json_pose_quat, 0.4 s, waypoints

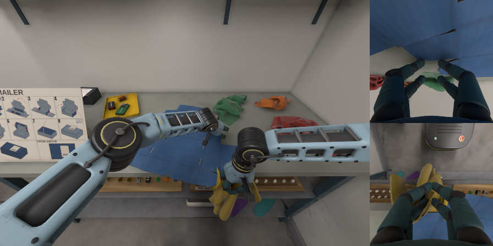R 364 -163 846, 1 1 -100, -1 100 0, 0, tips 19 -4 132, 19 6 133, -19 6 133, -19 -12 132. L 641 -163 849, 53 -40 -74, 58 81 -2, 24, tips 18 20 132, 19 -20 131, -19 -20 132, -19 20 131. Base. Camera 137 0 1329, 76 0 -65, 0 -100 0
{"right": {"position": [0.364, -0.163, 0.846], "rotation": [0.005, -0.007, 1.000, 0.002], "gripper": 0.000, "thumb": [0.019, -0.004, 0.132], "index": [0.019, 0.006, 0.133], "middle": [-0.019, 0.006, 0.133], "ring": [-0.019, -0.012, 0.132]}, "left": {"position": [0.641, -0.163, 0.849], "rotation": [0.337, 0.283, 0.890, -0.117], "gripper": 0.024, "thumb": [0.018, 0.020, 0.132], "index": [0.019, -0.020, 0.131], "middle": [-0.019, -0.020, 0.132], "ring": [-0.019, 0.020, 0.131]}, "base": [0.000, 0.000, 0.000]}

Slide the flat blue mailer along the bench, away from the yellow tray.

{"right": {"position": [0.361, -0.162, 0.845], "rotation": [0.002, -0.008, 1.000, 0.001], "thumb": [0.019, 0.009, 0.125], "index": [0.019, -0.016, 0.122], "middle": [-0.019, -0.016, 0.121], "ring": [-0.019, 0.008, 0.123]}, "left": {"position": [0.642, -0.163, 0.841], "rotation": [0.339, 0.284, 0.890, -0.107], "gripper": 0.025, "index": [0.019, -0.022, 0.133], "middle": [-0.019, -0.021, 0.131], "ring": [-0.019, 0.021, 0.131]}, "base": [-0.017, 0.000, 0.000]}
